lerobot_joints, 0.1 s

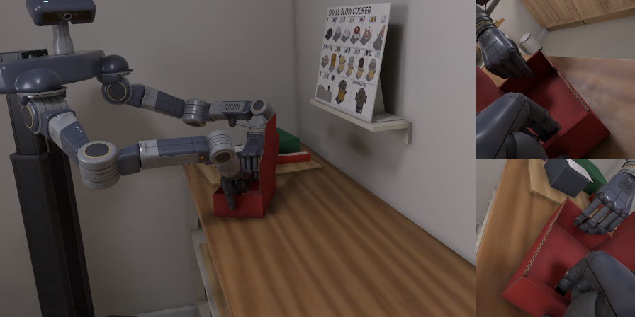R joints 30 72 -79 58 104 -71 -69, 570 -94 901, 2 4 -100, 1 100 4, 6, tips 15 30 124, 16 57 123, 7 45 62, -10 43 56, -22 42 51. L joints 28 68 -66 51 99 -85 -79, 572 122 910, -1 -7 -100, 10 99 -7, 13, tips 15 -31 124, 21 -59 126, 4 -59 126, -13 -57 122, -28 -57 109. Torso joints 580. Base. Camera 933 -1383 1421, -25 93 -28, 97 24 -6
{"right_j1.pos": 29.8, "right_j2.pos": 71.5, "right_j3.pos": -79.0, "right_j4.pos": 58.3, "right_j5.pos": 104.3, "right_j6.pos": -71.4, "right_j7.pos": -69.2, "right_grip.pos": 7, "right_thumb_x.pos": 14.9, "right_thumb_y.pos": 29.8, "right_thumb_z.pos": 124.1, "right_index_x.pos": 16.3, "right_index_y.pos": 57.0, "right_index_z.pos": 123.3, "right_middle_x.pos": 6.7, "right_middle_y.pos": 45.3, "right_middle_z.pos": 61.6, "right_ring_x.pos": -9.7, "right_ring_y.pos": 43.1, "right_ring_z.pos": 55.9, "right_little_x.pos": -21.9, "right_little_y.pos": 42.0, "right_little_z.pos": 50.6, "left_j1.pos": 27.5, "left_j2.pos": 68.5, "left_j3.pos": -66.4, "left_j4.pos": 50.7, "left_j5.pos": 98.7, "left_j6.pos": -84.6, "left_j7.pos": -79.1, "left_grip.pos": 13, "left_thumb_x.pos": 15.1, "left_thumb_y.pos": -31.3, "left_thumb_z.pos": 124.0, "left_index_x.pos": 20.8, "left_index_y.pos": -59.2, "left_index_z.pos": 125.6, "left_middle_x.pos": 3.9, "left_middle_y.pos": -58.7, "left_middle_z.pos": 125.7, "left_ring_x.pos": -13.0, "left_ring_y.pos": -57.3, "left_ring_z.pos": 121.7, "left_little_x.pos": -28.5, "left_little_y.pos": -56.9, "left_little_z.pos": 108.9, "t1.pos": 580.3, "forward.pos": 0.0, "left.pos": 0.0, "turn_left.pos": 0.0}

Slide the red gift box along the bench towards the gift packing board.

{"right_j1.pos": 29.7, "right_j2.pos": 71.5, "right_j3.pos": -79.0, "right_j4.pos": 58.1, "right_j5.pos": 104.3, "right_j6.pos": -71.5, "right_j7.pos": -69.3, "right_grip.pos": 34, "right_thumb_x.pos": 14.9, "right_thumb_y.pos": 10.8, "right_thumb_z.pos": 124.1, "right_index_x.pos": 15.3, "right_index_y.pos": 81.0, "right_index_z.pos": 125.3, "right_middle_x.pos": 6.7, "right_middle_y.pos": 44.3, "right_middle_z.pos": 68.6, "right_ring_x.pos": -9.7, "right_ring_y.pos": 42.1, "right_ring_z.pos": 59.9, "right_little_x.pos": -20.9, "right_little_y.pos": 40.0, "right_little_z.pos": 55.6, "left_j1.pos": 27.5, "left_j2.pos": 68.5, "left_j3.pos": -66.4, "left_j4.pos": 50.7, "left_j5.pos": 98.7, "left_j6.pos": -84.6, "left_j7.pos": -79.2, "left_grip.pos": 47, "left_thumb_x.pos": 15.1, "left_thumb_y.pos": -12.3, "left_thumb_z.pos": 125.0, "left_index_x.pos": 20.8, "left_index_y.pos": -78.2, "left_index_z.pos": 125.6, "left_middle_x.pos": 3.9, "left_middle_y.pos": -79.7, "left_middle_z.pos": 125.7, "left_ring_x.pos": -13.0, "left_ring_y.pos": -79.3, "left_ring_z.pos": 121.7, "left_little_x.pos": -28.5, "left_little_y.pos": -78.9, "left_little_z.pos": 109.9, "t1.pos": 580.3, "forward.pos": 0.1, "left.pos": -0.2, "turn_left.pos": 0.0}
